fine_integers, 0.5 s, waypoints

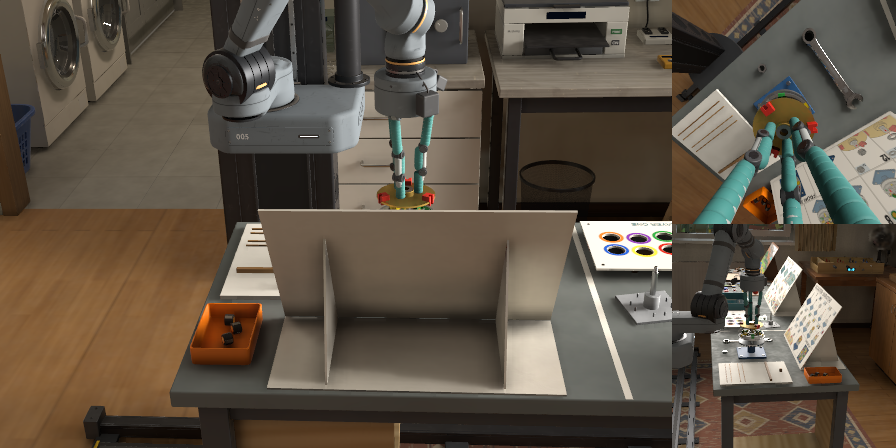R 391 299 952, 0 0 -100, -11 99 0, 26. Base. Camera 1819 334 1593, -89 -10 -45, -9 100 -4
39064,29912,95213,-1757,31363,18,2628,0,0,0

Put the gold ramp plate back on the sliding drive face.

39089,29921,94453,-1754,31362,33,1896,0,-14,0
